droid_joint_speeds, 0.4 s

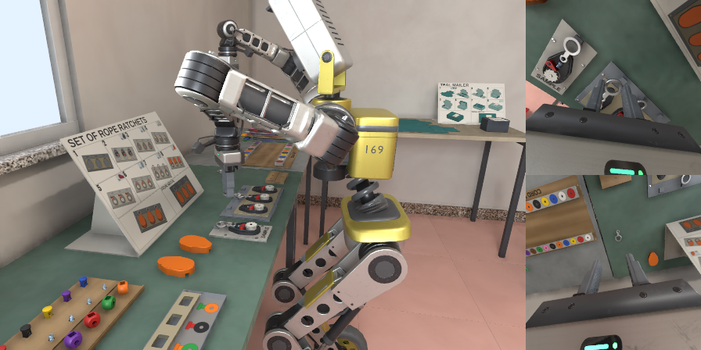R joints 144 56 -113 90 -61 113 39, 391 -329 313, 0 0 -100, 9 100 0, 44. L joints 120 26 -114 125 -73 68 116, 314 72 74, 0 1 -100, 45 -89 -1, 31. Torso joints 287. Base. Camera 104 984 425, 12 -94 -31, -99 -12 0

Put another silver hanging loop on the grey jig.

[0.00, 0.00, 0.00, 0.00, 0.00, 0.00, 0.00, 0.60, -0.14, -0.16, -0.07, -0.02, -0.17, -0.13, 0.15, 0.99, 0.000, 0.000, 0.000, 0.000]
